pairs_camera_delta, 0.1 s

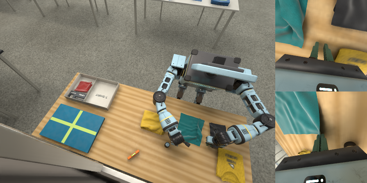R 298 358 1079, 19 25 95, -29 94 -18, 2. L 552 410 1046, 3 54 84, 95 25 -19, 17. Base. Camera 1136, -2 -54 -84

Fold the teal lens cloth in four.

R: position x=+0 y=+0 z=+0 grip=-2 | L: position x=+5 y=-7 z=-11 rotation rx=+0.0 ry=-1.3 rz=-2.1 grip=+5 | base forward=+0 left=+0 turn_left=+0.0
